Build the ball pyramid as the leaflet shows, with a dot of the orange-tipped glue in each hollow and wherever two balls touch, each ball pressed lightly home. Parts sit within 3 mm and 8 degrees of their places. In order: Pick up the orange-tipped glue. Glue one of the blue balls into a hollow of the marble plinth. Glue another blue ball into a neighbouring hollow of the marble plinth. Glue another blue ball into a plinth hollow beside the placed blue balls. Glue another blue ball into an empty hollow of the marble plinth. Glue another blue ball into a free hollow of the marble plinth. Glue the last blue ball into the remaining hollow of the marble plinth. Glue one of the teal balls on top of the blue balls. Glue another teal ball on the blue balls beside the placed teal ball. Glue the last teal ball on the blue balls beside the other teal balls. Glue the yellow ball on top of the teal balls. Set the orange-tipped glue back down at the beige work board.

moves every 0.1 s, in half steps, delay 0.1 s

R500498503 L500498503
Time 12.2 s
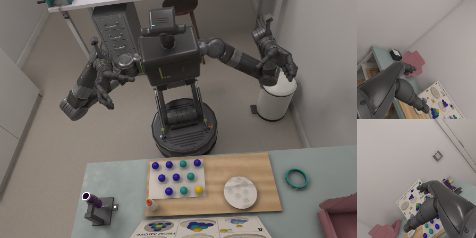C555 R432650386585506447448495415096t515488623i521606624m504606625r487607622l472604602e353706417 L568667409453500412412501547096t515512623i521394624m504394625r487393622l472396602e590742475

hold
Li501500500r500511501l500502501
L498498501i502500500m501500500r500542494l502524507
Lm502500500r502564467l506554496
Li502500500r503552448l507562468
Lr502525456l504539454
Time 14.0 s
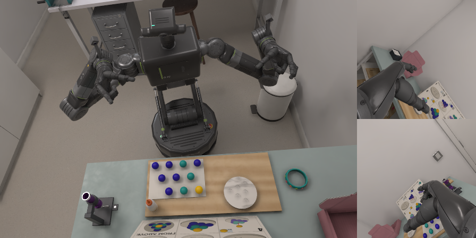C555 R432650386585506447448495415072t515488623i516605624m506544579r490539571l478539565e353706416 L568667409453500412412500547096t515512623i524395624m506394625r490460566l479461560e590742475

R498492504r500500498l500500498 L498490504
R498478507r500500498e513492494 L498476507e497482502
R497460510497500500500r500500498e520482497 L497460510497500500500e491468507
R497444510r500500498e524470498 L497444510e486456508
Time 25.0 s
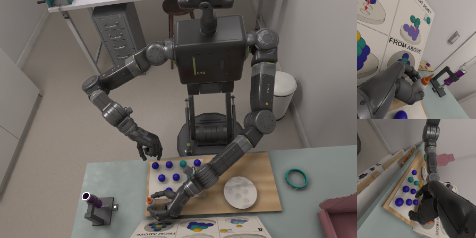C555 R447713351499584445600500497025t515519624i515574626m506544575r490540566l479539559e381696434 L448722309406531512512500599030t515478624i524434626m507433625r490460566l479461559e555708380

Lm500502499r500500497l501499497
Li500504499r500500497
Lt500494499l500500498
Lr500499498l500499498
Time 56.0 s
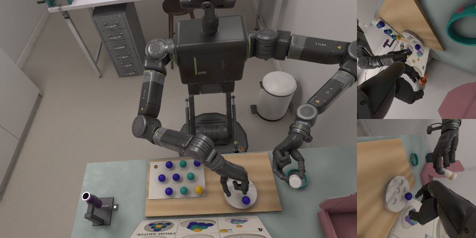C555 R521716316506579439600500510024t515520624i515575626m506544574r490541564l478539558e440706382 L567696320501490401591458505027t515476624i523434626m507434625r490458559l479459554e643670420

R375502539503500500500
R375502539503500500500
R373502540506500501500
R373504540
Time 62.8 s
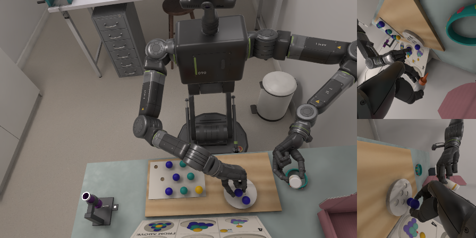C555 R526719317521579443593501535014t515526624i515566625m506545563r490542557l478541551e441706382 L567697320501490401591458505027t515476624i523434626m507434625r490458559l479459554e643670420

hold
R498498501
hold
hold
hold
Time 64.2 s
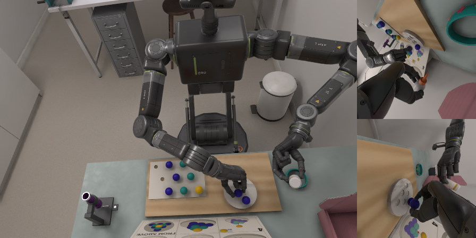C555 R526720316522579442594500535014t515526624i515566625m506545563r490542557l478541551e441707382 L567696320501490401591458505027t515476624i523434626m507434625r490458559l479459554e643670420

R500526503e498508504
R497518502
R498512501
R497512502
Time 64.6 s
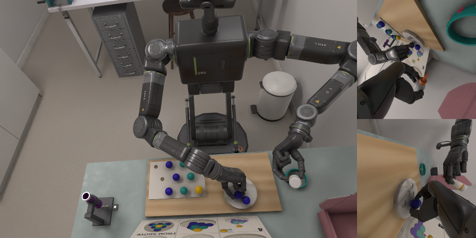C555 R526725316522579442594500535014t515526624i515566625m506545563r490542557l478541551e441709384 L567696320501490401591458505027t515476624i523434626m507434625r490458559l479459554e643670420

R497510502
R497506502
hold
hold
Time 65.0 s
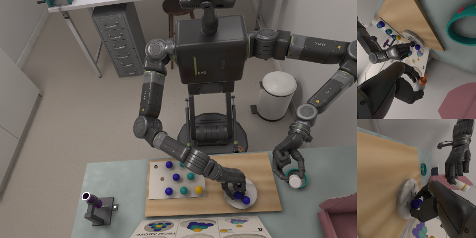C555 R526727317522579442594500535014t514527624i515566625m506545563r490542557l478541551e441710384 L567696320501490401591458505027t515476624i523434626m507434625r490458559l479459554e643670420

R498500501
R498498501t501509498i501490498r500501499
Rt500503499i500497499
R498498501t500499500i500501500r500499500
Rt500499500i500501500r500499500
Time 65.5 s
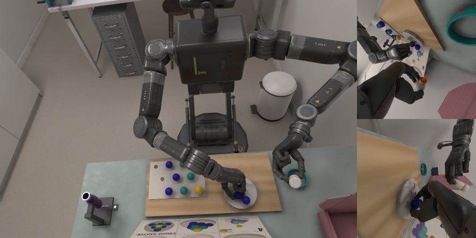C555 R526727317522579442594500535015t514526624i515567626m506545563r490543556l478542551e441710384 L567697320501490400591458505027t515476624i523434626m507434625r490458559l479459554e643670420

Rt500498500i500502500
Rt500498500i500502500
Rt500496500i500504500
Rm500499502r500500502l500499501
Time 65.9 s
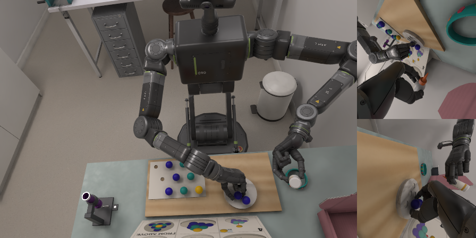C555 R526727316522579442594500535018t514524624i515569625m506545563r490542556l478542551e441710384 L567696320501490400591458505027t515476624i523434626m507434625r490458559l479459554e643670420

Rt501498500m500499506l500499503
Rm500498507r500499506l500499503
R498494501t501498500i500502500m500499507r500499504l501499506
R498476501m500500503
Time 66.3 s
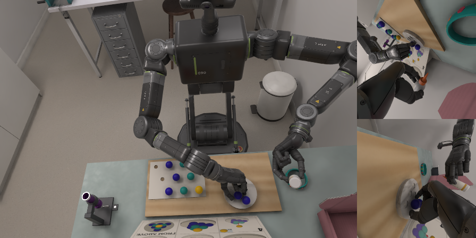C555 R526727317522579442594500535022t514521624i515572626m506543568r490541559l478540554e441710384 L567696320501490401591458505027t515476624i523434626m507434625r490458559l479459554e643670420

R494456505m500500502r500500502
R472442517502504499500m500500502r500500502l500500502
R442444531503510500500r500500502
R412464547503518500500m500501502r500500502
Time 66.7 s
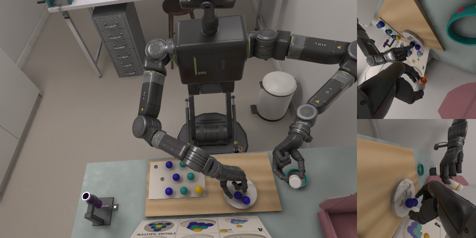C555 R525720317521579442594500535024t515520624i515574626m506543572r490541563l479540558e439707383 L567696320501490401591458505027t515476624i523434626m507434625r490458559l479459554e643670420

R392484558503522500500r500500502
R382500564506524501500m500501501
R382500564506522501500
R382502564506524501500r500500501
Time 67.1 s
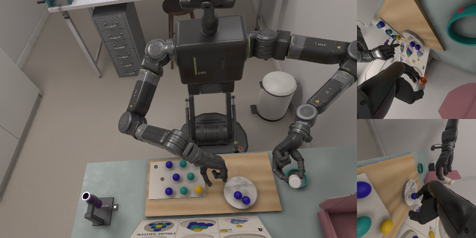C555 R505716327513580442598500522025t515520624i515574626m506543574r490540565l478540559e422709391 L567696320501490401591458505027t515476624i523434626m507434625r490458559l479459554e643670420

R381502562506524501500
R381502562506524501500
R381502562506524501500
R392504558506524501500
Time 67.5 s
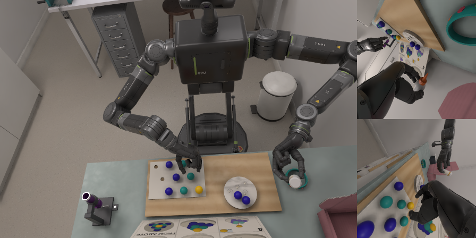C555 R482717340504582443600499506025t515520624i515574626m506543574r490540566l478540559e402709406 L567696320501490401591458505027t515476624i523434626m507434625r490458559l479459554e643670420

R406506549506522501500
R433516538504514502500
R459524522
R482520509 L500498500
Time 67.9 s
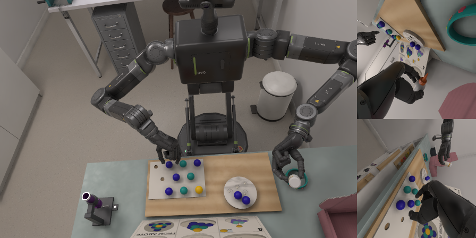C555 R463718349496583445600500492025t515520624i515574626m506543574r490540566l478540559e388705424 L567696320501490401591458505027t515476624i523434626m507434625r490458559l479459554e643670420

hold
hold
hold
R501498502
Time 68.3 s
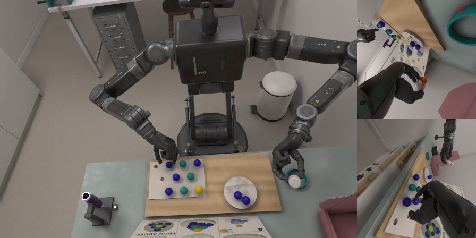C555 R461721350495584445600500492025t515520624i515574626m506543574r490540566l478540559e386704427 L567696320501490401591458505027t515476624i523434626m507434625r490458559l479459554e643670420

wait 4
R501500502
hold
hold
hold
R501514502
R501528502
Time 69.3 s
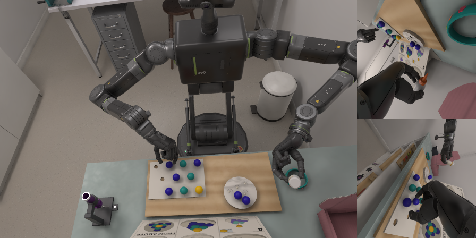C555 R461721351495584445600500492025t515520624i515574626m506543574r490540566l478540559e386704427 L567696320501490401591458505027t515476624i523434626m507434625r490458559l479459554e643670420

R501534502
R498528501
R498520501
R498512501
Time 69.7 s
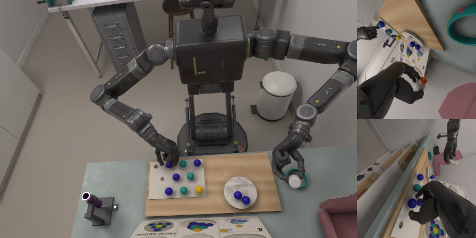C555 R461727351495584446600500492025t515520624i515574626m506543574r490540566l478540559e387706428 L567696320501490401591458505027t515476624i523434626m507434625r490458559l479459554e643670420

hold
hold
R501498502t500503500i500496500
Rt500505500i500494500
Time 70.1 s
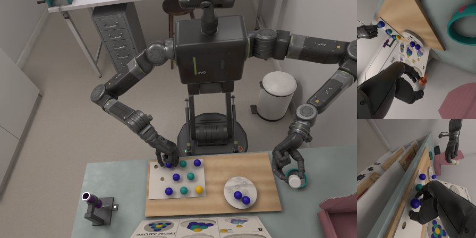C555 R461729351495584445600500492025t515520624i515574626m506543574r490540566l478540559e387706429 L567696320501490401591458505027t515476624i523434626m507434625r490458559l479459554e643670420

Ri500494500
Rt500504500i500494500
Rt500504500i500494500
Ri500493500
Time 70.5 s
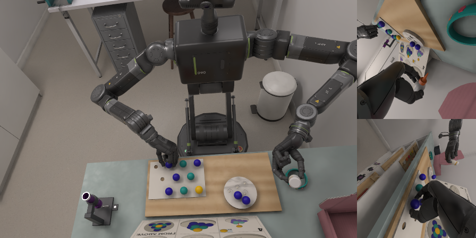C555 R461729351495584445600500492016t515525624i515568626m506543574r490540566l478540559e387707429 L567696320501490401591458505027t515476624i523434626m507434625r490458559l479459554e643670420

Rt501500500i500497499
Rt500504499i501493498r500500499
Rt501509498i502489497m500500497r500500497l501500498
Rt501512497i502488497
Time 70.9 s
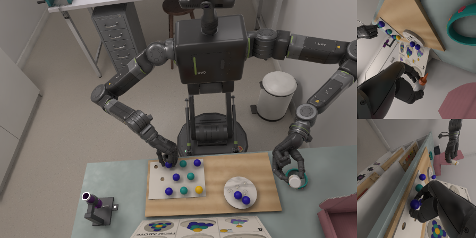C555 R461729351495584445600500492015t515525624i515566626m506544574r490540566l478540559e387707429 L567696320501490401591458505027t515476624i523434626m507434625r490458559l479459554e643670420

Rm500500497r500500497l501500497
Rt501512497i502488497m500500497r500500497
Rm500500497l500500498
Rm500500497r500500497l500500498
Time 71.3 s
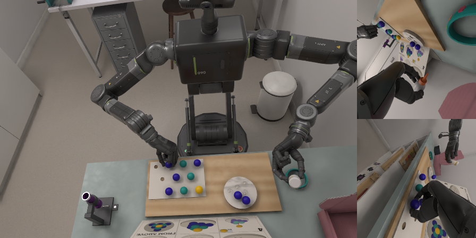C555 R461729351495584445600500492014t515526624i515565626m507544570r490540562l479540556e387707429 L567696320501490401591458505027t515476624i523434626m507434625r490458559l479459554e643670420

hold
Rm500500497r500501497l500501498
R498488501
R498468501m500500497r500501497l500501498
R510446497
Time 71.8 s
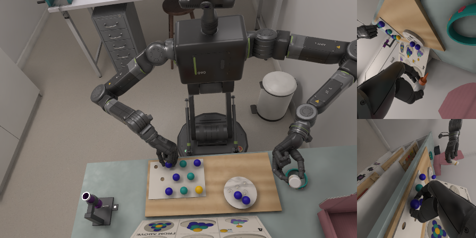C555 R461728351495584446600500492014t515526624i516566626m507544566r490541559l478541553e387706429 L567696320501490401591458505027t515476624i523434626m507434625r490458559l479459554e643670420

R528430490m500501498r500501498l500501498
R558436477502506499500
R588458463502516499500
R611482453500524500500m500501499r499501499
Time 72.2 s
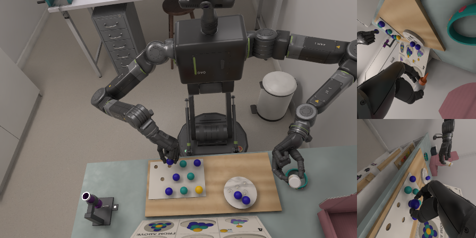C555 R466717348495584446600500490014t515526624i516566626m507545564r490542556l478542551e390706420 L567696320501490401591458505027t515476624i523434626m507434625r490458559l479459554e643670420

R619492451500524500500
R622494451498522501500
R619494451498520501500
R619494451497520500500
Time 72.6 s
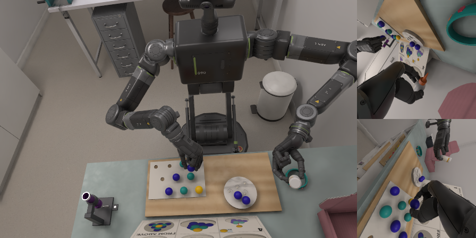C555 R488715339487584448597500476015t515526624i516566626m507546563r490542556l478542551e411710398 L567696320501490400591458505027t515476624i523434626m507434625r490458559l479459554e643670420

R618496452499522498500
R618496452499522498500
R619496451499520498500
R612500454497520500500
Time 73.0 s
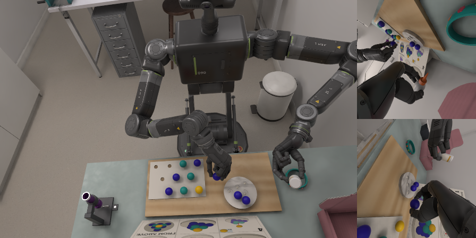C555 R512714329479584450592500462015t515526624i516566626m507546563r490542556l478542551e435708385 L567696320501490400591458505027t515476624i523434626m507434625r490458559l479459554e643670420

R600506459497518500500
R575514469497514500500
R542528482499508498500
R515530493
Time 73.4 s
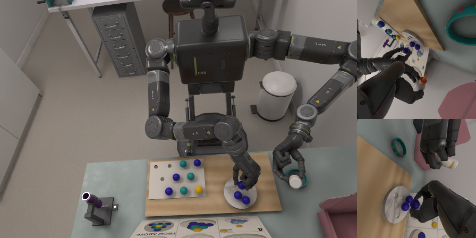C555 R532715321473584453587500451015t515526624i516566626m507546563r490542556l478542551e456704380 L567696320501490401591458505027t515476624i523434626m507434625r490458559l479459554e643670420

hold
R498502501
hold
hold
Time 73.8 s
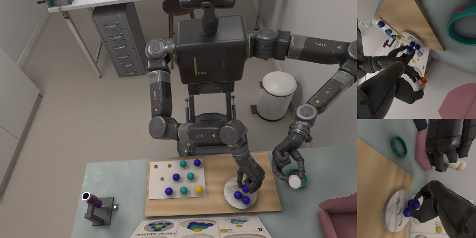C555 R534719319473584453586500450015t515526624i516566626m507546563r490542556l478542551e458706381 L567696320501490401591458505027t515476624i523434626m507434625r490458559l479459554e643670420

R501514502
R502526499
R500532500
R498526501
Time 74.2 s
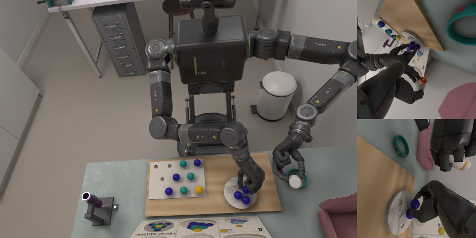C555 R534722319473584453586500450015t515526624i516566626m507546563r490542556l478542551e459707381 L567696320501490401591458505027t515476624i523434626m507434625r490458559l479459554e643670420

R497520502
R497514502t502512498r500501500
R497510502
R498508501
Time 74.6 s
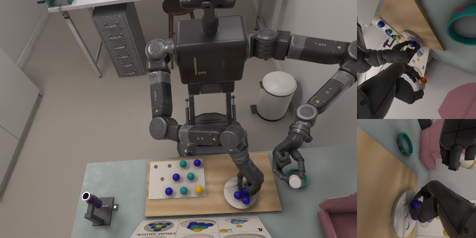C555 R534727319473584453586500450015t516526624i516565626m507546563r490543556l478542551e458710382 L567696320501490401591458505027t515476624i523434626m507434625r490458559l479459554e643670420

R498506501
hold
hold
R497500502
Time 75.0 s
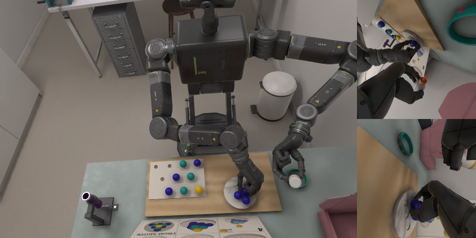C555 R534727319473584453586499450015t515526624i515565626m507546563r490543556l478542551e458710383 L567696320501490401591458505027t515476624i523434626m507434625r490458559l479459554e643670420

R497496502t502509498i501491498
R497496502t501503499i500497499
Rt500499500i500501500
Rt499499500i500501500
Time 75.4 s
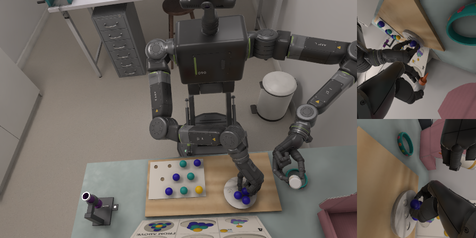C555 R534727319473584453586500450016t515525624i515566626m507546563r490543556l478542551e458710383 L567697320501490400591458505027t515476624i523434626m507434625r490458559l479459554e643670420

Rt499498500i500502500
Rt500498500i500502500
Rt500495500i500506500m500499502r500499501l500499501
Rt500497500i500504500m500499505r500499502l500500503
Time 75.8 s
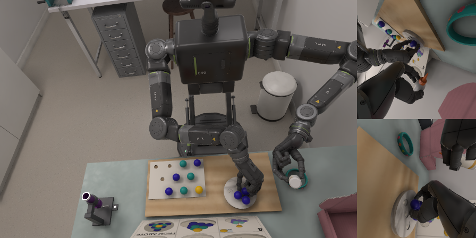C555 R534727319473584453586500450019t515523625i515569626m507546563r490543556l478542551e458710383 L567696320501490401591458505027t515476624i523434626m507434625r490458559l479459554e643670420

Rt500499500m500499506r500498506l501498505
Rm500500506r500499504l501499503
R497494502t500499500i500502500m500500506r500497504l501498505
R497476502m500499505r500498504
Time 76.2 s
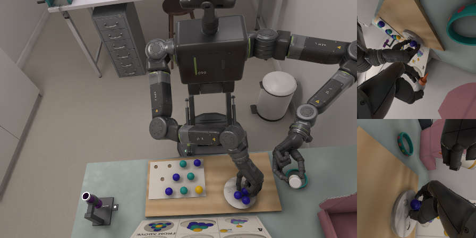C555 R534727319473584453586500450023t515521624i515572626m507544570r490541561l478540555e458710383 L567696320501490401591458505027t515476624i523434626m507434625r490458559l479459554e643670420

R492454503500498500500l500499504
R470442504500492500500
R440446505498484501500r500501501
R401464505497476500500r500501501
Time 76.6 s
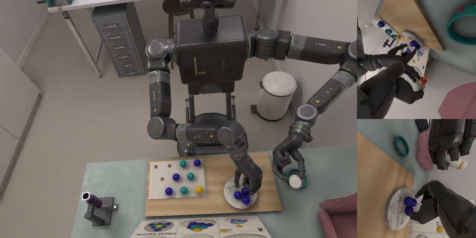C555 R531719320474584452588500453024t515520624i515574626m507543574r490539565l478539559e457707381 L567696320501490401591458505027t515476624i523434626m507434625r490458559l479459554e643670420

R375486507497470500500r500501501
R361502509498466501500
R359504510498464501500r500500501
R361502509498464501500
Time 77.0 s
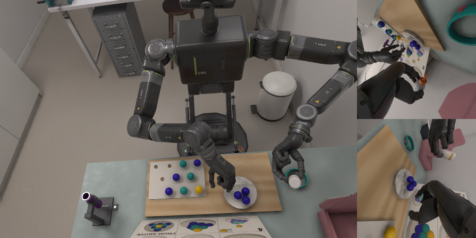C555 R508716321484583446596500472024t515520624i515574626m507543574r490540566l478539560e435708385 L567696320501490401591458505027t515476624i523434626m507434625r490458559l479459554e643670420

R361504509497464500500
R358502508497464500500
R361504509500466500500
R374504506500466500500
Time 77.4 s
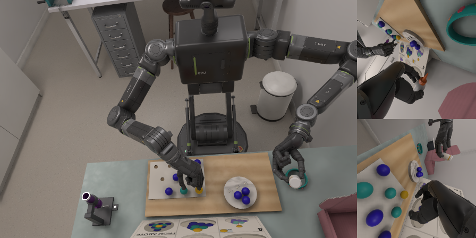C555 R481717322498581442600500496024t515520624i515574626m507543574r490540566l478539560e411708397 L567696320501490401591458505027t515476624i523434626m507434625r490458559l479459554e643670420

R394508505498468501500
R424518504498478501500
R454524503
R478520502
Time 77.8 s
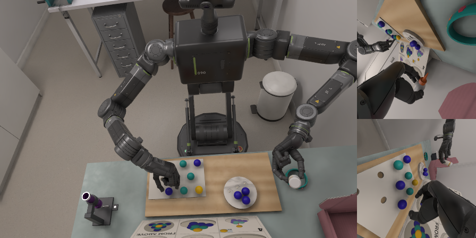C555 R463719323508581442599500514024t515520624i515574626m507543574r490540566l478539560e400705406 L567696320501490401591458505027t515476624i523434626m507434625r490458559l479459554e643670420

hold
hold
hold
R500514503
R500528503
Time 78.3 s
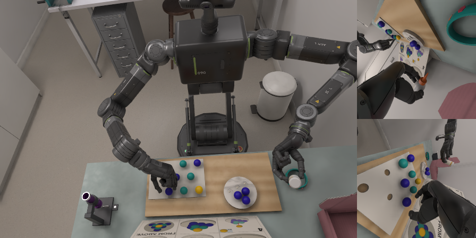C555 R461721323508581442599500513024t515520624i515574626m507543574r490540566l478539560e399706408 L567696320501490401591458505027t515476624i523434626m507434625r490458559l479459554e643670420

R500536503
R500528503
R500518503
R500510503
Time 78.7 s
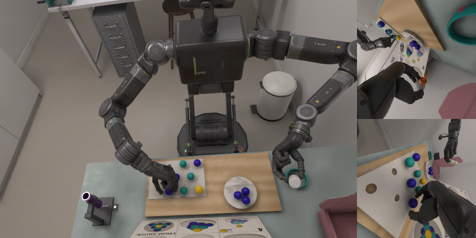C555 R461728323508581442599500513024t515520624i515574626m507543574r490540566l478539560e399709409 L567696320501490400591458505027t515476624i523434626m507434625r490458559l479459554e643670420

hold
hold
Rt500503500i500496500
Rt500505500i500493500
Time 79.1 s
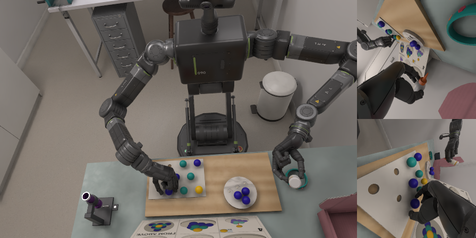C555 R461729323508581442599500513024t515520624i515574626m507543574r490540566l478539560e399709410 L567696320501490401591458505027t515476624i523434626m507434625r490458559l479459554e643670420

Rt500505500
Rt500505500i500493500
Rt500505500i500493500
Rt500502500i500498499
